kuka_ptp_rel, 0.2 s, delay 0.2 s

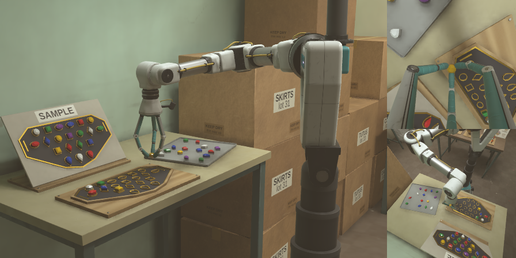R joints 81 59 -89 108 82 -84 -42, 558 -321 63, 0 0 -100, -1 100 0, 17, tips 0 -14 199, 13 8 199, -13 8 199. Torso joints 386. Base. Camera 156 1377 569, 14 -96 -23, -99 -15 0

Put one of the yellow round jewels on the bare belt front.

PTP_REL {A1 0.29, A2 -7.63, A3 -0.22, A4 -3.98, A5 -0.07, A6 -0.41, A7 3.63}
GRIP(2.3)
